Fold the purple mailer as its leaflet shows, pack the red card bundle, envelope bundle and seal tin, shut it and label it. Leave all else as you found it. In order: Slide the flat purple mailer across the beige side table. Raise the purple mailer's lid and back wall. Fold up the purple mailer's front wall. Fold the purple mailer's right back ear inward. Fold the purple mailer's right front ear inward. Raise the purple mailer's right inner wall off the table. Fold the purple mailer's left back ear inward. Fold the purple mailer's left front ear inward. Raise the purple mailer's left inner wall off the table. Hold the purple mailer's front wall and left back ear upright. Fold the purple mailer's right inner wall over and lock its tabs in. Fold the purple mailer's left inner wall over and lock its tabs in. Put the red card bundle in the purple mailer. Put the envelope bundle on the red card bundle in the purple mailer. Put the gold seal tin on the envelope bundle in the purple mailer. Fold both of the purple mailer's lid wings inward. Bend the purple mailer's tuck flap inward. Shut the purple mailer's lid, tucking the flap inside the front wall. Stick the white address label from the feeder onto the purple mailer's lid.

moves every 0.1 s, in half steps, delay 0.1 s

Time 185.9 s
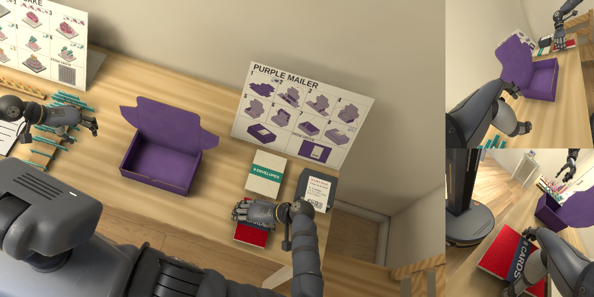C565 R552815332496600501404496527096t515480618i521614619m504613622r488615617l472612596e568740256 L413776386525596492410521462060t515491624i523416625m506416625r490460566l479461560e316704346

Rt500501501i500495503m500495503r500495503
Rt500501501i500496503m500495503r500496503
Rt500502501i500495503m500495501r500495503l500494504
Rt500505503i500494503m500494501r500495502
Rt500505503i500498501m500495500r500494501
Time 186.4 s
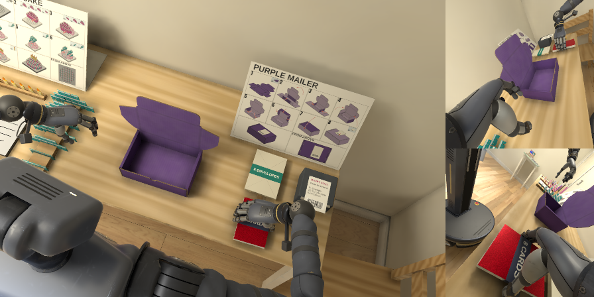C565 R552815332496600501404496527096t515483621i521607624m504604625r488607622l472603603e568740256 L413776386525596492410521462060t515491624i523416625m506416625r490460566l479461560e316704346

Rt500503501m500495500r500495500l500497502
Rt501505502i500498501m500501500r500494500
Rt500512504i500494502m500499500r500498500
Rt500513504i500493502m500498500
Rt500515504m500497500
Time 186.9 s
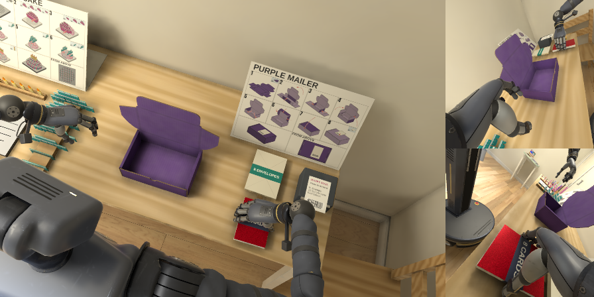C565 R552815332496600501404496527096t515483621i521606624m504603625r488603621l472598605e568740256 L413776386525596492410521462060t515491624i523416625m506416625r490460566l479461560e316704346

Rt500515504i500494502m500496501
Rt500515504i500493502m500495501r500497501
Rt500515504i500492503
R500498500t500516505i500491503
R500492500t500518505m500494501
R500480500
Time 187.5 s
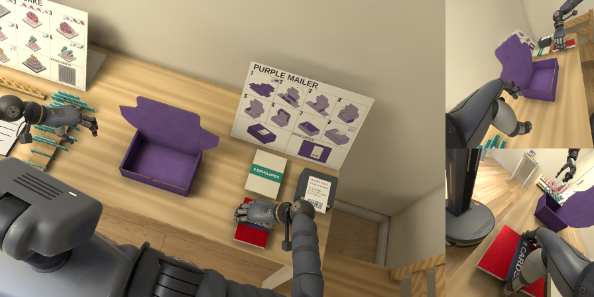C565 R552815332496600501404496526096t515484622i521606624m504603626r488603622l472598605e568740256 L413776386525596492410521462060t515491624i523416625m506416625r490460566l479461560e316704346

R500464500t499520505i499489503e511472496
R500452500
R500446500
R493446504500510500500
R485448513500526500500
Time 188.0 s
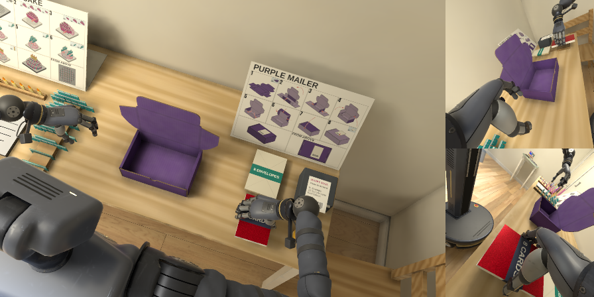C565 R552804332496600501404496527096t515484622i521606624m504603626r488603622l472598605e570733255 L413776386525596492410521462060t515491624i523416625m506416625r490460566l479461560e316704346

R470456524500548500500
R456460536500568500500
R447466541500576500500
R448476538501568502500
R451482535501558502500
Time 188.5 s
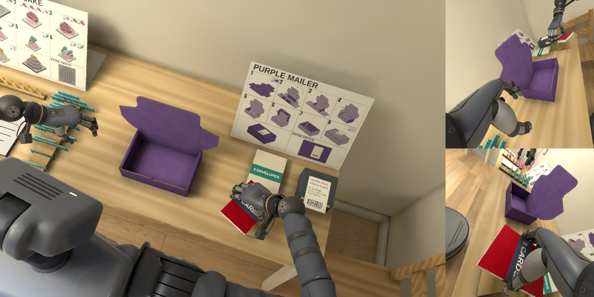C565 R542794340498600502430497572096t515484622i521606624m504603626r488603622l472598605e573722250 L413776386525596492410520462060t515491624i523416625m506416625r490460566l479461560e316704346

R453486535503554501500
R444492539503552501500e485562511
R431496541501552502500t498519504i500490503e470608519
R421500547500558500500e451638539
R404502559500562500500e438644577
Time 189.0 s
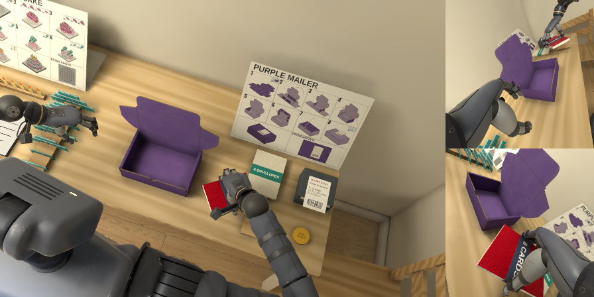C565 R527792350498600504472496596096t514485622i521606624m504603626r488603622l472598605e570733252 L413776386525596492410520462060t515491624i523416625m506416625r490460566l479461560e316704346

R389502567500564500500e422638615
R379502571502558499500e397628634
R376502570501548497500e377610632
R382504564501532497500e378578617
R390506562502518499500e391548600
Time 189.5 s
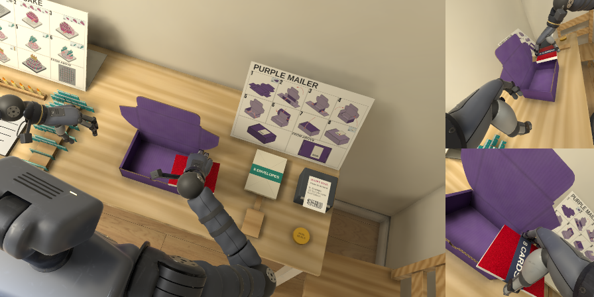C565 R497793367500600504522496598096t514485622i521606624m504603626r488604622l472598605e546767279 L413776386525596492410520462060t515491624i523416625m506416625r490460566l479461560e316703346

R397510562502510499500
R407512559502506499500t500517504i500489503r500496501
R431510544
R457506526502500499500
R483502510
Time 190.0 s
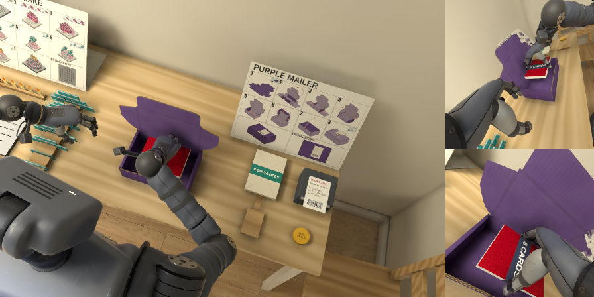C565 R474795381502600505529495596096t514485622i521606624m504603626r488603622l472598605e521775300 L413776386525596492410520462060t515491624i523416625m506416625r490460566l479461560e316703346

hold
hold
hold
hold
R501514502
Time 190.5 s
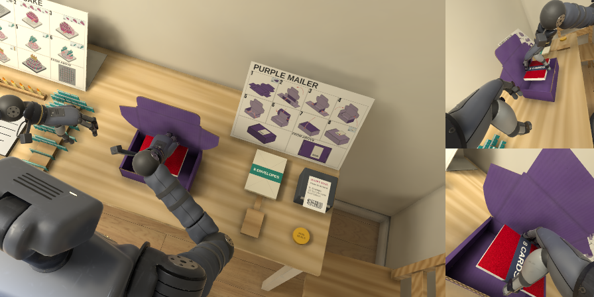C565 R473795382502600506529494596096t514485622i521606624m504603626r488603622l472598605e519775302 L413776386525596492410520462060t515491624i523416625m506416625r490460566l479461560e316703346

R501528502
R501538502
R501540502503500501500
R502544499e504504486
R500548496500500500500e504504486
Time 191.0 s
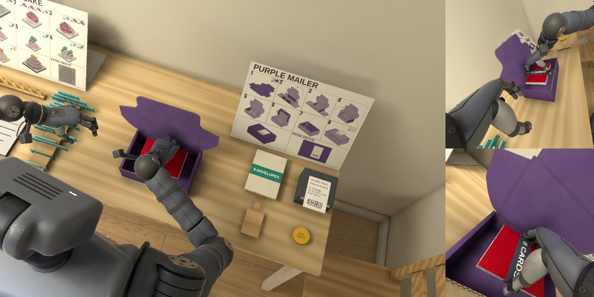C565 R473804382502600506529493596096t514485622i521606624m504603626r488603622l472598605e519777299 L413776386525596492410520462060t515491624i523416625m506416625r490460566l479461560e316703346

R499546494
R499542494
R497534495
R498526497
R499514498
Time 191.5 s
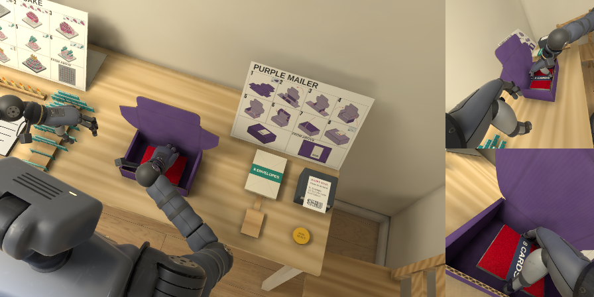C565 R472816381502600506529494596096t514485622i521606624m504603626r488603622l472598605e519778295 L413776386525596492410521462060t515491624i523416625m506416625r490460566l479461560e316703346

hold
R500500500
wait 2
R500500500t500508502i500495501m500497500r500498501
Rt501500500i500499500m500500501r500500501l500501500
Rt500498499i500501499m500501500r500501500l500501499
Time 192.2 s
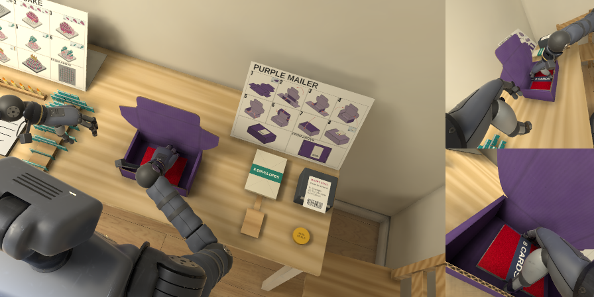C565 R472816381502600506529494596096t515485622i521606624m504604626r488604622l472598605e519779295 L413776386525596492410521462060t515491624i523416625m506416625r490460566l479461560e316703346

Rt500497499i500503498m500502499r500502499l500502499
Rt499496499i500504498m500504498r500504498l500503498
Rt500494497i500507496m500507497r500507497l500508495
Rt500497498i500504499m500505498
Rt501500499i500500501l500507496
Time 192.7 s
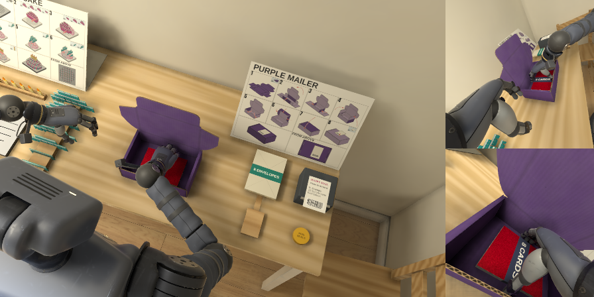C565 R472816381502600506529494596096t514480620i521611621m504609624r488609620l472603603e519779295 L413776386525596492410521462060t515491624i523416625m506416625r490460566l479461560e316703346

Rt501500499i500498501m500503499
Rt501500499
Rt500500498m500503499
Rt500501500
Rt500499500m500501499
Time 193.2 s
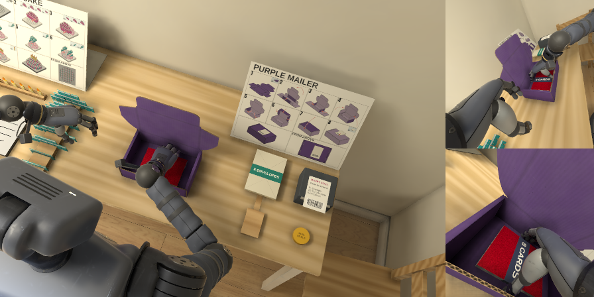C565 R472816381502600506529494596096t515482619i521611621m504611623r487612619l472610599e519779294 L413776386525596492410521462060t515491624i523416625m506416625r490460566l479461560e316703346

R502496499t500505502i500497501m500498500
R500490500t500512503i500493502m500496500
R500480500t500513503i500493502m500496501
R500466500t500506501i500497501r500494503l500494504
R501452502t500505501i500498501m500498501
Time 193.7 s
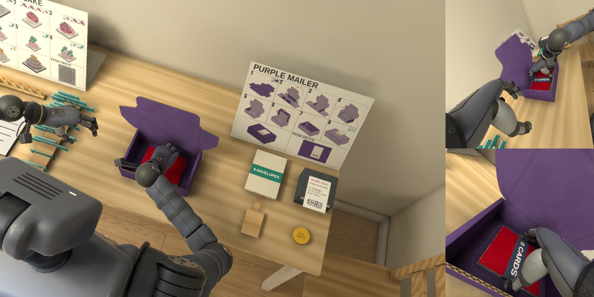C565 R472812381502600506529494596096t515494622i521604623m504607623r488610620l472608600e519778295 L413776386526596492410521462060t515491624i523416625m506416625r490460566l479461560e316703346

R501438502t500490499i500505499m500503500r500501500l500500499e506490522
R500424500502500499500l500503498e506488527
R504426495t500492498i500504499r500503498e507488521
R511436487502498499500
R540452466497490499500t500499499i500501499r500501499l500501500
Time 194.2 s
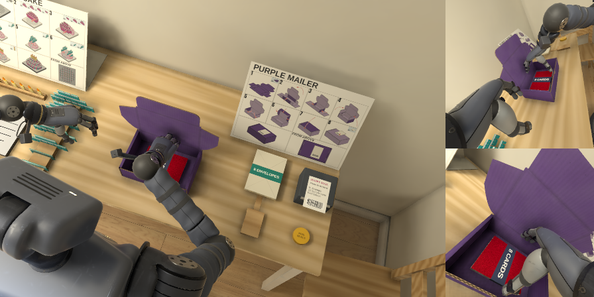C565 R473796381502600507529492596096t515484621i521609622m504610623r487610620l472608600e520776300 L413776386526596492410521462060t515491624i523416625m506416625r490460566l479461560e316703346

R580466439492480502500m500501500
R616478425488472502500t500498499i500502499m500502499r500502499l500501499
R636488428489464501500l500503498e642436397
R640494444494454501500t500497498i500503498m500503498r500503499l500504497
R635498463496444500500r500502499
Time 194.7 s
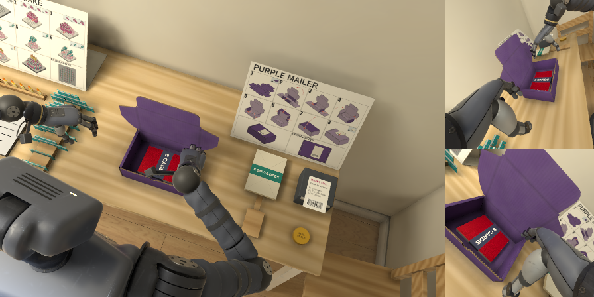C565 R499789365500600501505499600096t515482620i521611621m504612622r487613618l472609599e544768284 L413776386526596492410521462060t515491624i523416625m506416625r490460566l479461560e316703346

R623498479498438501500t500496498i500504498m500504498r500503498l500504497
R611500485498438501500
R603500488498438501500i500503498m500503498r500503498l500504497
R600502494501440502500t499497498i500503498m500503498r500503498l500503497
R599506501501440502500
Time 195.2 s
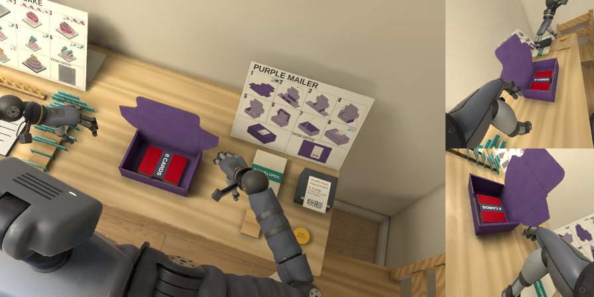C565 R530789359501600499451501587096t515478618i521616618m504617619r487617616l472614595e568740265 L413776386526596492410521462060t515491624i523416625m506416625r490460566l479461560e316703346

R597510509501440502500t499496498i500504497m500504497r500504497l499504496
R588518526502442503500t500496497l499504497
R582526543502444503500
R577530551502446503500t501498498i500502498m500502498r500502498l499504496
R565526546502454503500t500497498i500503498m500502498r500503498l499503497
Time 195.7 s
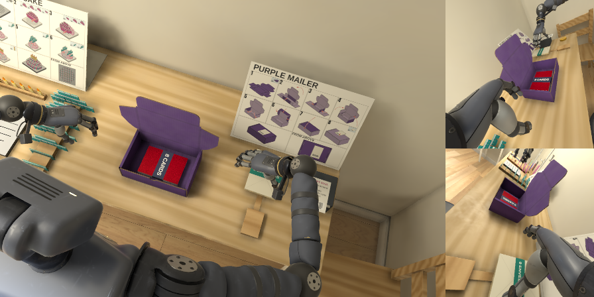C565 R554793366497600501414497551096t515473614i521620615m504621616r487621612l472617593e568741276 L413776386525596492410521462060t515491624i523416625m506416625r490460566l479461560e316703346

R550522536501466502500
R530514520502480499500
Rl500501499
R502500499
hold
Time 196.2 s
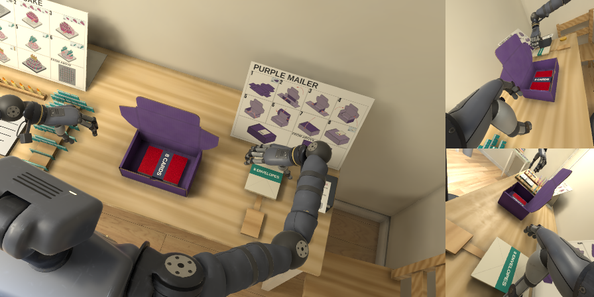C565 R563797372495600502405495531096t515470612i521623613m504623614r487624611l471620590e562742295 L413776386526596492410521462060t515491624i523416625m506416625r490460566l479461560e316703346

hold
hold
hold
hold
R502500499
hold
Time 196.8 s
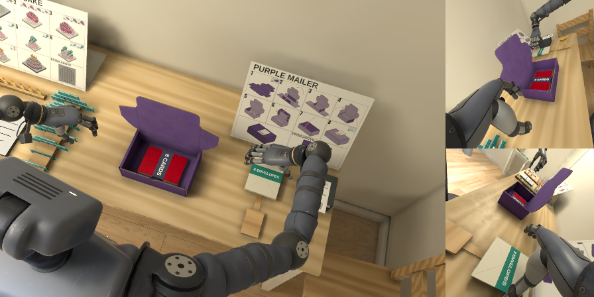C565 R563797373496600502405496531096t515470612i521623613m504623614r487624611l471620589e562742295 L413776386525596492410521462060t515491624i523416625m506416625r490460566l479461560e316703346

hold
R500500500
hold
R500502500
R503532501
R505568502
R504580503
